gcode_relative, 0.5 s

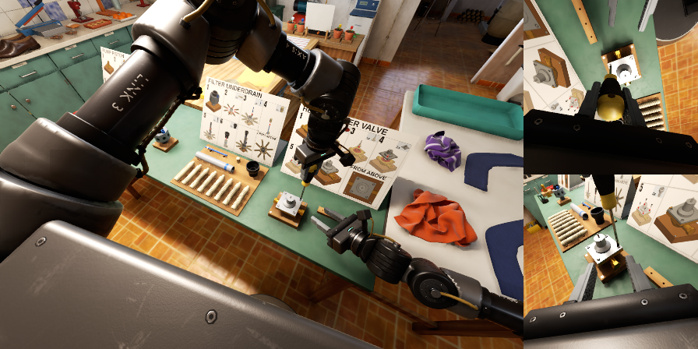R 449 -65 132, 55 72 -43, 79 -61 0, 46. L 525 6 230, 1 1 -100, -73 68 0, 33. Base. Camera 122 24 705, 58 20 -79, 32 -95 0

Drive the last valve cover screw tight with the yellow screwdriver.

T2 G91 G1 X0.1 Y1.5 Z14.7 A-0.6 B0.4 C10.9 S0.2
